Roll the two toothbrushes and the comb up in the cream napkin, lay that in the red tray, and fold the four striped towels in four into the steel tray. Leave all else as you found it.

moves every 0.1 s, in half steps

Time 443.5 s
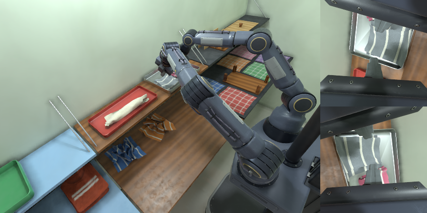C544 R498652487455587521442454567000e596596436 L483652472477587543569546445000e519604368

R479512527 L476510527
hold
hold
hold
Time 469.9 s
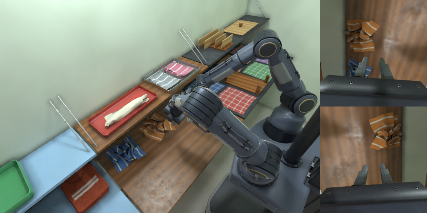C544 R517700445468592520435463566030e593591417 L492701419478592532569537438030e518595340

R479588485 L488588496
R481584488 L487584499
R481580493501500502500 L485580502501500502500
R478576499502500503500 L480574510504500502500
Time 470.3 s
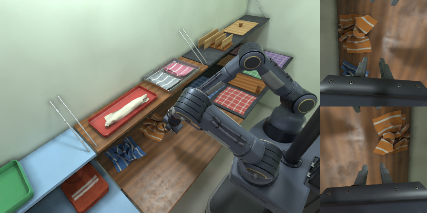C544 R513718443467592521435462566030e581602416 L488718419478592532569538438030e512603350

R471572511502500503500 L471572518505498504500
R462572519502500503500 L463570528
R456572528502500503500 L455570538503500505500
R454568531503500505500 L450566541503500505500
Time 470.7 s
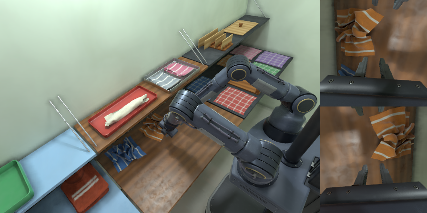C544 R504733447466591522436460566030e571616417 L480733425476591534568541440030e508613361

R451564538 L446566546503500505500
R453558539502500503500 L446558546503498505500
R471536525 L467536530
R492512510 L489510512
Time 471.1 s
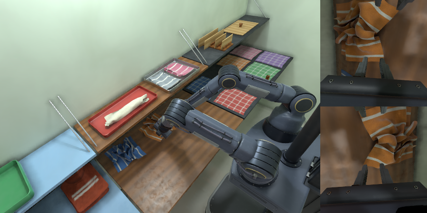C544 R496744453464591523437458565030e566630422 L471744433474590535568543441030e503628367

hold
hold
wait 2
L503498501
R501498502 L504496502
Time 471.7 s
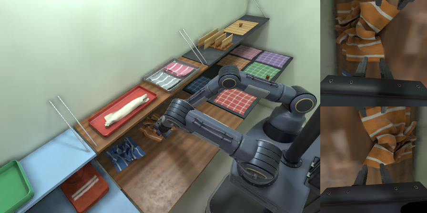C544 R496744453464590523437458565030e566631423 L471744433473590536568544441030e503628367

hold
hold
hold
R490518506 L493520507
